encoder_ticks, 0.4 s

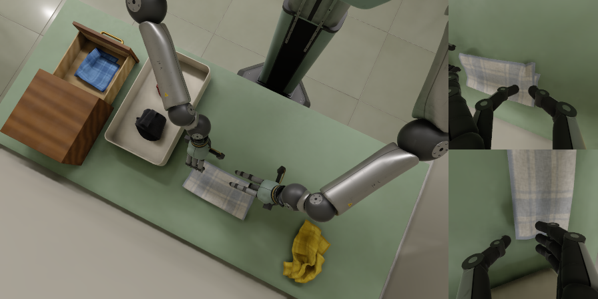R joints 48 30 -81 76 -44 -35 113, 578 -130 823, 32 11 -94, 95 0 32, 42, tips 0 -31 145, 23 29 147, 0 29 147, -23 29 147. L joints 46 26 -61 64 -61 -21 15, 593 110 859, 12 -33 -94, 4 94 -33, 15, tips 0 18 144, 23 -102 130, 0 -15 146, -23 -101 130. Torso joints 909. Base. Camera 622 -5 1783, -12 -6 -99, -46 89 0
2597,2386,1128,2914,1553,1650,3333,42,0,-31,145,23,29,147,0,29,147,-23,29,147,2576,2339,1354,2778,1357,1810,2221,15,0,18,144,23,-102,130,0,-15,146,-23,-101,130,909,0,0,2048

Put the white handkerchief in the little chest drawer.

2622,2387,1120,2940,1504,1641,3309,42,0,-31,145,23,29,146,0,29,147,-23,29,147,2588,2403,1353,2829,1335,1803,2192,21,0,21,145,23,-103,129,0,-19,147,-23,-103,129,909,0,0,2048
